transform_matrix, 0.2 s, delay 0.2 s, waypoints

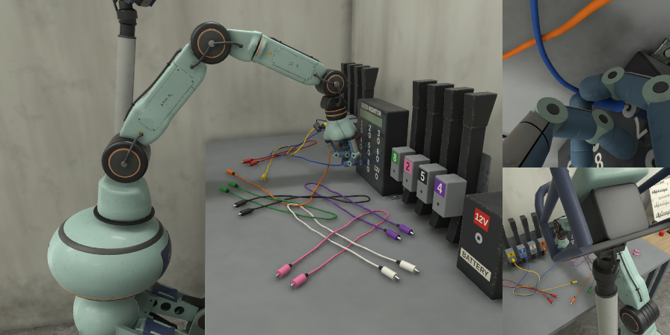R 587 22 42, 20 -1 -98, 98 -2 20, 14, tips 0 28 102, 8 -1 135, -8 -1 135. Base. Camera 197 -1059 447, 9 94 -33, 99 -12 -6
matrix: 0.018 0.981 0.195 0.587 1.000 -0.017 -0.010 0.022 -0.007 0.195 -0.981 0.042; gripper: 0.014; thumb: 0.000 0.028 0.102; index: 0.008 -0.001 0.135; middle: -0.008 -0.001 0.135
base: 0.000 0.000 0.000

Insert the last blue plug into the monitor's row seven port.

matrix: 0.011 0.978 0.210 0.595 1.000 -0.009 -0.011 0.022 -0.009 0.210 -0.978 0.042; thumb: 0.000 0.029 0.102; index: -0.008 -0.003 0.124; middle: 0.008 -0.003 0.124
